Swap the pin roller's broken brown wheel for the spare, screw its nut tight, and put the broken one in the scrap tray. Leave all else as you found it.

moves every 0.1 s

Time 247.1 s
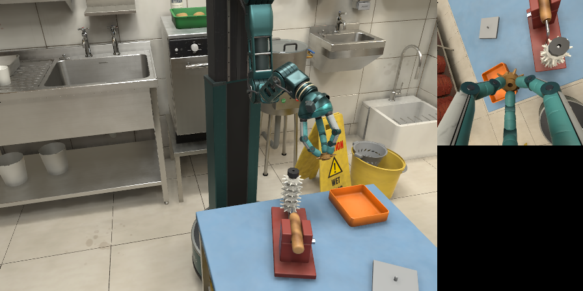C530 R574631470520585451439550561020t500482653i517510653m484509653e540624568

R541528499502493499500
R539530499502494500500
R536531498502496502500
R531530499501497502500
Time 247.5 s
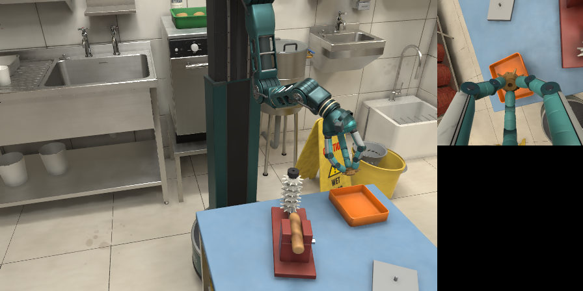C530 R592644469524587456433548557020t500483653i517510653m484509653e545623565

R524523500501498502500
R516516500
R507508501500499500500
R501502501500499500500
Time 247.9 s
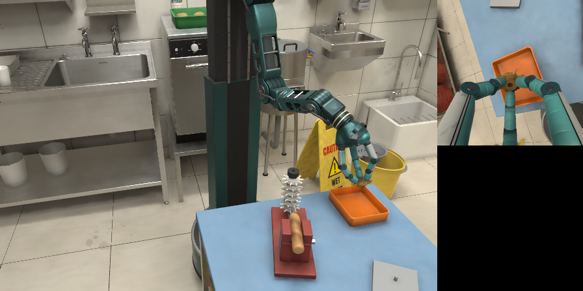C530 R602653468523588458430545556020t500483653i517510653m484509653e548622564

hold
hold
hold
hold
R498509501
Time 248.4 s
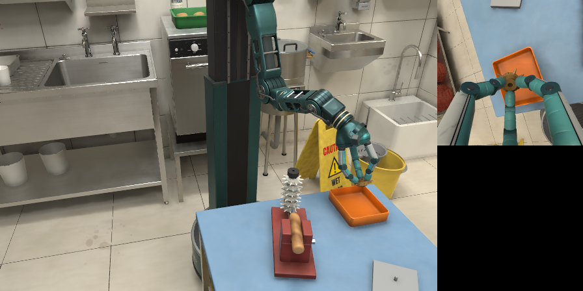C530 R602653468523588459430544556020t500483653i517510653m484509653e548622564

R498520501
R499528502
R499532502
R499531502
